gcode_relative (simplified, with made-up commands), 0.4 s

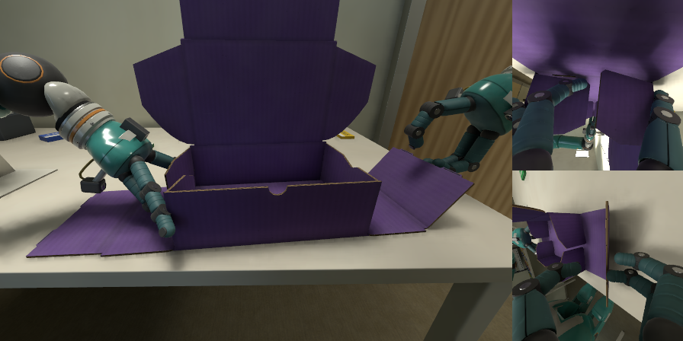R 514 -261 74, 3 69 -73, 9 -73 -68, 37, tips 0 -30 130, 12 29 131, -12 19 126. L 481 100 24, 5 -73 -68, 99 10 -4, 126, tips 0 88 139, 12 -23 144, -12 -108 124. Base. Head 0 24. Camera 191 0 197, 91 0 -41, 0 -100 0

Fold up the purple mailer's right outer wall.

T1 G91 G1 X-1.0 Y13.3 Z12.8 A3.7 B-0.2 C-0.9 S43.4
T1 M100 (middle) 0.0 8.3 3.3
T2 G91 G1 X0.0 Y0.0 Z0.0 A0.0 B0.0 C0.0 S121.5
